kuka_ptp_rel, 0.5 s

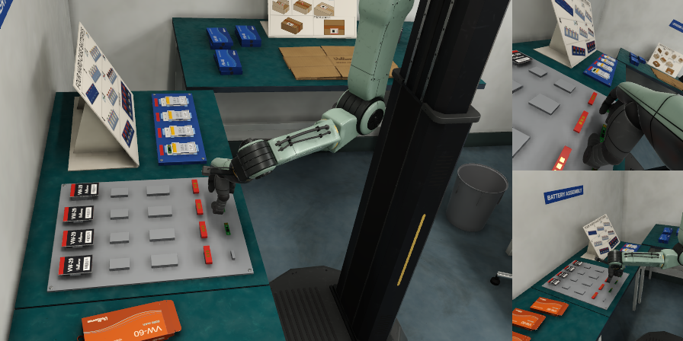R joints -28 -8 102 -40 -102 118, 430 24 40, 21 -3 -98, -2 -100 2, 29, tips 22 23 129, 22 90 131, 8 52 89, -13 48 80. Torso joints 771. Base. Camera 628 1054 911, -23 -77 -59, -97 21 9

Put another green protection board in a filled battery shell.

PTP_REL {A1 -11.86, A2 2.86, A3 -4.50, A4 2.26, A5 -5.38, A6 10.71}
GRIP(29.6)
